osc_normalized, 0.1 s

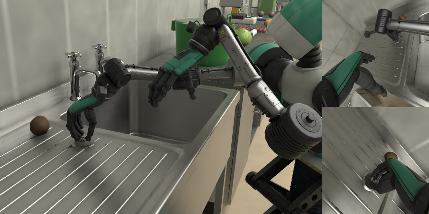R 751 -160 921, 0 0 -100, 88 -47 0, 15, tips 15 30 125, 21 61 126, 4 59 126, -12 57 122, -28 63 109. L 531 -13 1066, 0 0 -100, -100 0 0, 96, tips 15 12 123, 21 -106 124, 4 -106 125, -13 -107 122, -28 -104 102. Camera 896 772 1373, -36 -86 -36, -93 38 3

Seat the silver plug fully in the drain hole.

[0.000, 0.000, 0.000, 0.000, 0.000, 0.000, 1.00, 0.002, 0.016, -0.001, 0.000, -0.014, -0.002, 0.000, 0.008, -0.002, 0.000, 0.000, 0.000, 0.000, -0.016, 0.000, 0.000, 0.000, 0.000, 0.000, 0.000, 0.000, -1.00, 0.000, 0.000, 0.000, 0.000, 0.000, 0.000, 0.000, 0.000, 0.000, 0.000, 0.000, 0.000, 0.000, 0.000, 0.000]
